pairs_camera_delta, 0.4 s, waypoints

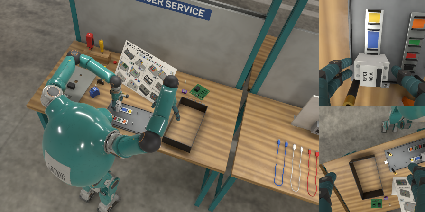R 35 28 1603, -8 57 81, -83 -49 27, 126, tips 0 -75 146, 12 74 147, -12 74 147. L -279 -12 2045, -7 57 82, -31 77 -56, 71, tips 0 44 145, 12 -43 147, -12 -43 147. Base. Camera 1737, 8 -58 -81

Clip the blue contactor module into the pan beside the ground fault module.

R: position x=+0 y=+0 z=+0 | L: position x=-1 y=-14 z=-17 rotation rx=-0.7 ry=+0.2 rz=+0.4 grip=+1 thumb thumb_x=+0 thumb_y=+0 thumb_z=+0 index index_x=+0 index_y=+0 index_z=+0 middle middle_x=+0 middle_y=+0 middle_z=+0 | base forward=+0 left=+0 turn_left=+0.0
